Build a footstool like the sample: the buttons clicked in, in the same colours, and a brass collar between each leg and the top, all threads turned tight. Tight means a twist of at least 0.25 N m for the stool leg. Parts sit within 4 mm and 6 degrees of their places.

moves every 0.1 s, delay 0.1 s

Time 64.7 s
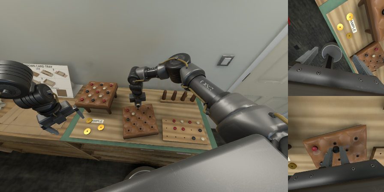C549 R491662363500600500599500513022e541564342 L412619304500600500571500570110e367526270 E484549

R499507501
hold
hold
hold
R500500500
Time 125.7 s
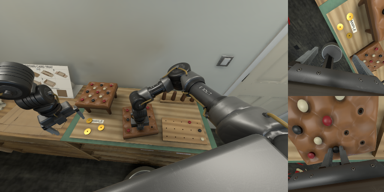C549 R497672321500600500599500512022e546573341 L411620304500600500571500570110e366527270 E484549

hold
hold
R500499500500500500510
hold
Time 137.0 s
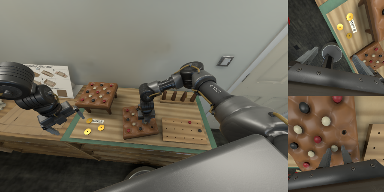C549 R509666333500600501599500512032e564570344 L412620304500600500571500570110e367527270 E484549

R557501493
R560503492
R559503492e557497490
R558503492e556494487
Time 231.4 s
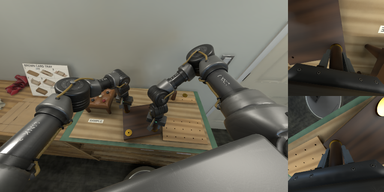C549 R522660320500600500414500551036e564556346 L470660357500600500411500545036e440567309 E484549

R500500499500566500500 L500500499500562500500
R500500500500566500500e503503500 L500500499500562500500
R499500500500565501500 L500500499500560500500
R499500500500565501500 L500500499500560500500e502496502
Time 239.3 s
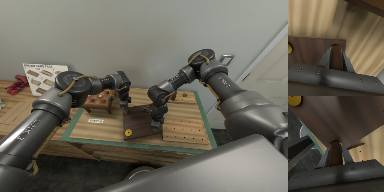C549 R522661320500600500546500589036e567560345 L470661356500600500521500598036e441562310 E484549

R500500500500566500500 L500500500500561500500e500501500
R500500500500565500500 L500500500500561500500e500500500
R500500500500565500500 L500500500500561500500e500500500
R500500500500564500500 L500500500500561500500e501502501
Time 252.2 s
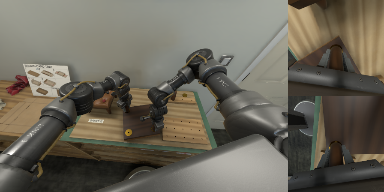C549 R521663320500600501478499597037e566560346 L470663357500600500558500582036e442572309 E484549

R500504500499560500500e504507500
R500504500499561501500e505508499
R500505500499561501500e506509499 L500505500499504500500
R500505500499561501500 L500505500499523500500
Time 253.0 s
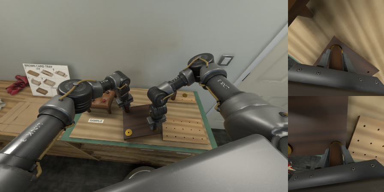C549 R522663320501600500599499517037e568565345 L470663357500600500593500537036e441568309 E484549

R500504500500541501500e503505499 L500505500500541500500
R500504500500535501500e504505499 L500505500500536500500
R500504500500534501500e504506499 L500505500500534501500
R500504500500534501500 L500505500500535501500
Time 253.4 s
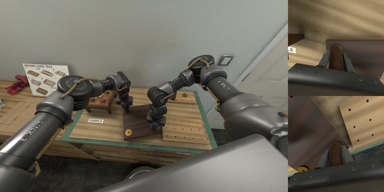C549 R522663320501600500593499463037e569566345 L470663357500600500599500483037e442565310 E484549

R500504500500534501500 L500505500500535500500e501501501
R500504500500534501500 L500505500500535500500e500502500
R500504500500533500500 L500505499500533500500e499504500
R500504500500523500500 L500505499499522500500e501505498
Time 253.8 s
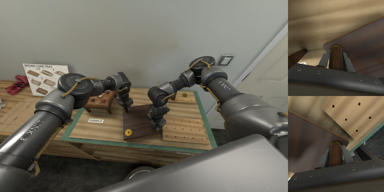C549 R522663320500600500568500427037e570567345 L470663357500600500582501442037e442564310 E484549

Le500506498
L500505499500504499500
hold
hold
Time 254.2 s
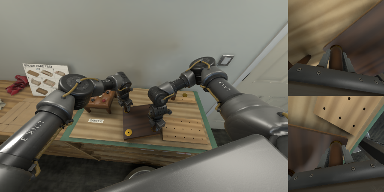C549 R522663320500600500558500418037e570567345 L470663357499600500574501432036e442565310 E484549

hold
R500504500500508500500 L500505499500508500500
R500504500500514500500 L500505499500513500500
R500504500500517500500 L500505499500517500500
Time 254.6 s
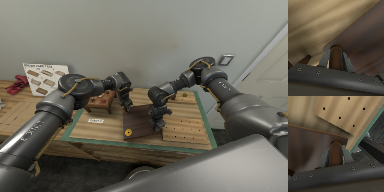C549 R522663320500600500554500416037e570567345 L470663357500600500570500429037e442564310 E484549

R500504500500517500500 L499505499500518500500
R500504500500517500500 L499505499499518500500e500505498
R500504500500517500500 L499505499499517500500
R500504500500512500500 L499505499500512499500
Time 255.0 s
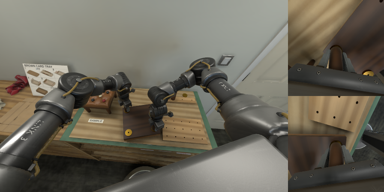C549 R521663320500600500535500406037e570568345 L470663357500600500554500416037e443564310 E484549

hold
hold
hold
L499505499500507500500
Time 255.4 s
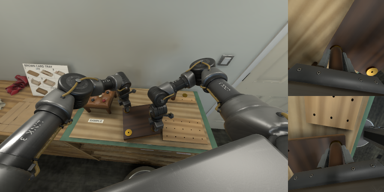C549 R521663320500600500529500404037e571568345 L470663357500600500548500412036e442564310 E484549

L499505499500513500500
L499505499500517500500e498505499
L499505499500517500500
L499505499500518500500
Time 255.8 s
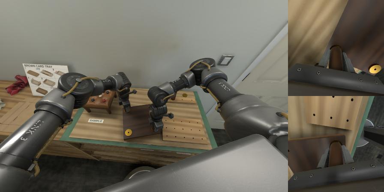C549 R521663320500600500529500404037e570568345 L470663357500600500534500406037e442564310 E484549

L499505499500517500500
L499505499500512500500e498505499
hold
hold
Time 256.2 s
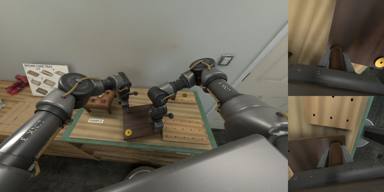C549 R521663320500600500528500404037e570568344 L470663357500600500519500402037e442565310 E484549

hold
L499505499500508500500
L499505499500514500500
L499505499500517500500
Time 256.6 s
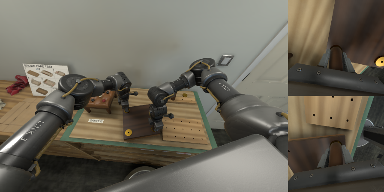C549 R521663320500600500528500404037e571568345 L470663357500600500511500401037e442564310 E484549

L499505499500517500500e499503500
L499505499500517500500e497505499
L499505499500517500500
L499505500500512500500
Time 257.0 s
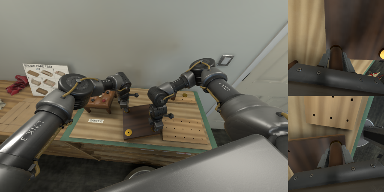C549 R521663320500600500528500404037e571568345 L470663357500600500493500400037e442565310 E484549

hold
hold
R500505500500501500490 L499506500500502500490
R500505500500502500500 L499506500500503500500
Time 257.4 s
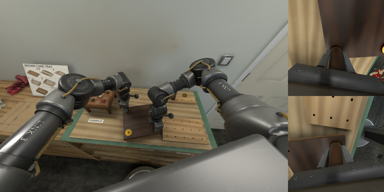C549 R521663320500600500528500404037e571568345 L470663357500600500486500401036e442564310 E484549

R500505500500508500500 L499506500500509500500
R500505500500516500500 L499506500500515500500
R500505500500521500500 L499506500500519500500
R500505500500522500500 L499506500500519500500
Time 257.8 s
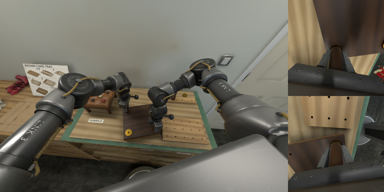C549 R521663320500600500513500401037e571569345 L470663357500600500472500404037e443563310 E484549

R500505500500521500500 L499506500500519500500
R500505500500520500500e500504499 L499506500500519500500
R500505500500514500500e499501500 L499506500500514500500
Re500501500
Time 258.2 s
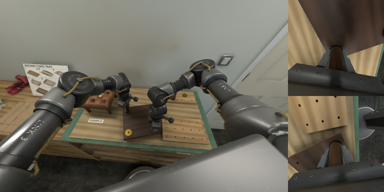C549 R521663320500600500491500400037e571569345 L470663357500600500453500412037e443562310 E484549

R501505500500504500500
hold
hold
R500500501500500500500 L500501501500500500500
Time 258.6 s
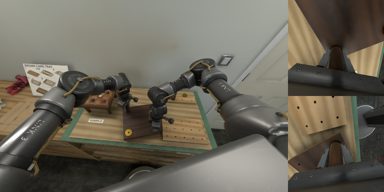C549 R521663320500600500489500401037e571569345 L470663357500600500452500412036e443562310 E484549

hold
hold
hold
R500501501500500500510 L500501501500500500510
hold
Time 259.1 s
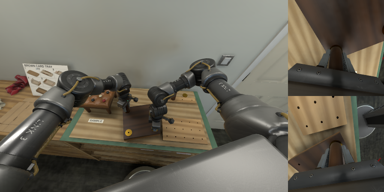C549 R521663320500600500490500401036e571569344 L470663357500600500452500412036e443562310 E484549

hold
hold
R500500500 L500500500
R500489500500502500500 L500494500500502500500
R500474500e495471504 L499485499
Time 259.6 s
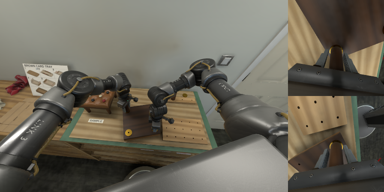C549 R522663320500600500490500401046e571568344 L470663357500600500452500412046e443561310 E484549

R500458500e495454505 L499473499
R501449499500500500513e498449504 L499465498
R505453503501497500500e505450500 L499459499
R512465511501494500500e513455497 L500459499
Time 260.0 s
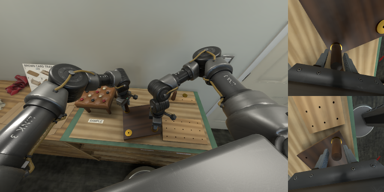C549 R522646320500600501488501401053e571549345 L470652357500600500451500413046e439551310 E484549

R522482522503488499500 L497462497500495500500
R529497530504484499500 L492470492499488500500
R533508533505482498500 L485481486499479500500
R534509534505481498500 L479487482500471500500
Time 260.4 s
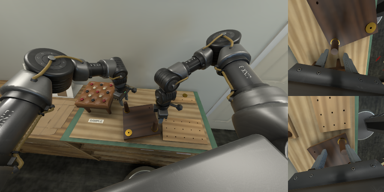C549 R531640329500600505506505400059e583543344 L468638354500600500460500408046e431542309 E484549

R533509533505481498500 L476491479500468500500
R532508534505481498500 L475492478500467500500
R533508534506481497500 L477493478499467500500
R534508534506480496500 L477493478499466500500e467497491
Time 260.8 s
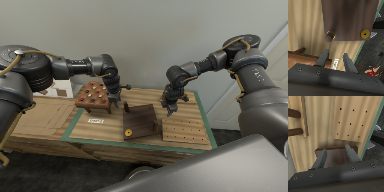C549 R544643343501599512532511406059e598546339 L458634346500600501504501400046e416541307 E484549

R534508533505481496500 L478493479500467500500e471491490
R533508534505481496500 L477492479500467500500e469491488
R533508533505481496500 L476492478499467500500e471494488
R533508533505481496500 L476492478499467500500e473490487
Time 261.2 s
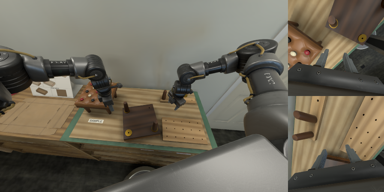C549 R557647356502598519556515418059e609547334 L449631338500600501548500412046e403538302 E484549

R533508534506481495500 L476492478500467500500e474489486
R533508534506481495500 L477493478500467500500e473492485
R532508533505481495500 L477492479500467500500e472496484
R533508534505482494500e516510489 L476492479499467500500e475489483
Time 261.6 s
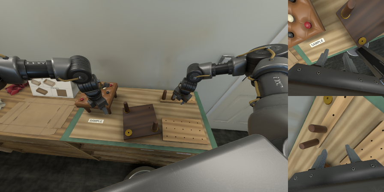C549 R571650370502596526576515437059e617549330 L440628329500600500582500442046e392534296 E484549

R533508533505482494500e514510491 L477493479499467500500e478487483
R534508534506481493500e512511491 L477492478499466500500e476489481
R534507534506481493500 L477492478500466500500
R532507533505482493500e506512494 L477492478500467500500
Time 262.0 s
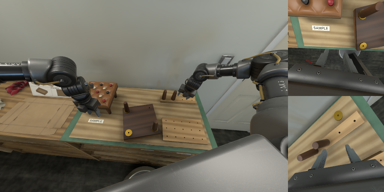C549 R584653383503594533590511459059e621553327 L431624321500600500599500485046e383530289 E484549

R532507534505482493500e502509498 L476493478500467500500
R532508533505483492500e501508499 L476493479500467500500
R527512530505485493500e497513501 L477493479499468500500e482489478
R520517525503488495500e494519503 L478492480499470500500e484485478
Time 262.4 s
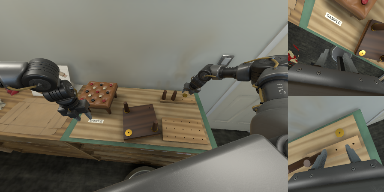C549 R598656397504592540598504482059e622557326 L421621312500600501595500530046e373528279 E484549

R512521518502493497500 L481492482500473500500e486488480
R506523511 L484495484500476500500
R499516505 L487496488499481500500
R498508502 L489497491499485500500
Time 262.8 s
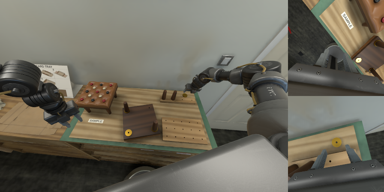C549 R602665404504591542600500491059e617564328 L414619305500600501578500562046e367526272 E484549

R498503501 L494498494500492500500
L498499497500497500500
hold
hold
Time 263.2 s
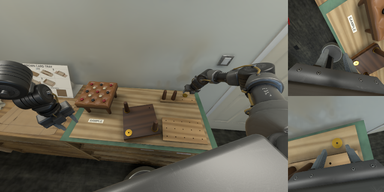C549 R602666404504591542600500491059e617565329 L412618303500600500571500570046e366526270 E484549

hold
R502511505
R504523510
R504531514
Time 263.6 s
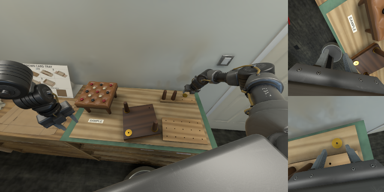C549 R603669405504591542600500490059e614568330 L412618303500600500571500570046e366526270 E484549

R502531515
R501526512
R501519508
R501509504
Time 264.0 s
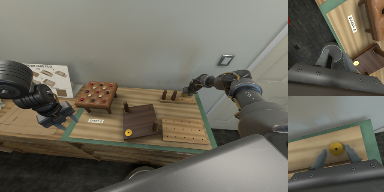C549 R603680410504591542600500491059e605578332 L412618303500600500571500570046e366526270 E484549

R500503501
hold
R500500500500500500475
hold
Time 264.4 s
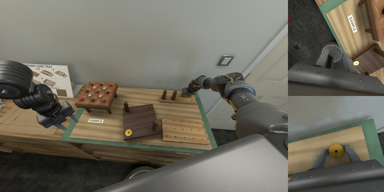C549 R604682411504591542600500491059e604579333 L412618303500600500571500570046e366526270 E484549

hold
hold
hold
hold
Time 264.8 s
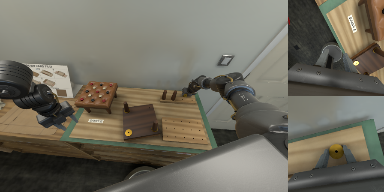C549 R604682411504591542600500490042e604580333 L412618303500600500571500570046e366526270 E484549

hold
hold
R500483499500500500490
R500464497
R500447495
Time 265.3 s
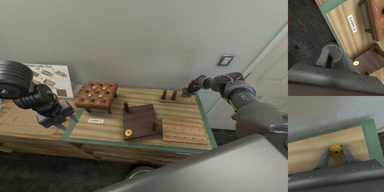C549 R604678411504591542600500490042e608574332 L412618303500600500571500570046e366526270 E484549

R499443492 L500499499
R498439492
R494441491e522459489
R484446486e517464491
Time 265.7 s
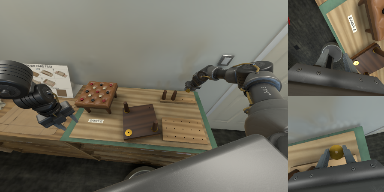C549 R603656408504590543600500491042e619558329 L412618303500600500571500570046e366526270 E484549

R472456480e511471493 Le500500500
R460474475e503484498
R452491472e494491504
R448505471
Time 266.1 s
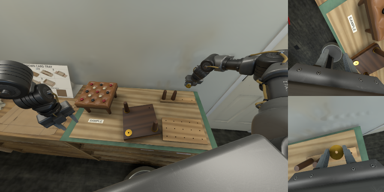C549 R591641400504591542600500490042e621549327 L412618303500600500571500570046e366526270 E484549

R448511471
R448514472
R448514471
R449513472
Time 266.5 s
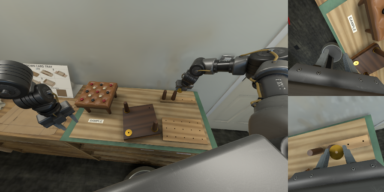C549 R571645389504591542600500490042e612552333 L412618303500600500571500570046e366526270 E484549

R448513471e463507519
R448513472e456507518
R448513471
R448513471
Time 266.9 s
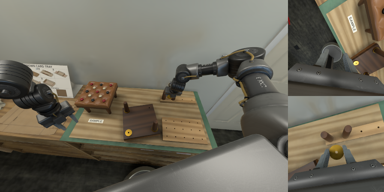C549 R550651377504591542600500490042e596555340 L412618303500600500571500570046e366526270 E484549

R448513471
R449513472
R449513472e442512508
R452512474
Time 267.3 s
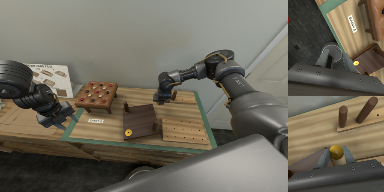C549 R529656366504591542600500491042e575561345 L412618303500600500571500570046e366526270 E484549

R458512477
R471515484
R485517491
R496513497
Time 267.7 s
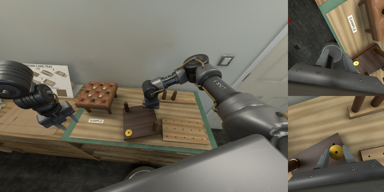C549 R515662358504591542600500490042e561567345 L412619303500600500571500570046e367526270 E484549

R500507499
hold
hold
hold
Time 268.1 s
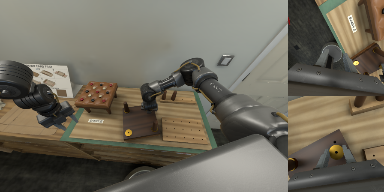C549 R514665358504591542600500490042e560568344 L412618303500600500571500570046e366526270 E484549

hold
hold
R501501508
R502502516
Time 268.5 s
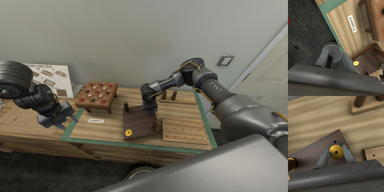C549 R514665358504591542600500491042e560568344 L412618303500600500571500570046e366526270 E484549

R502502520
R501502518
R500504512
R500506506500500500516
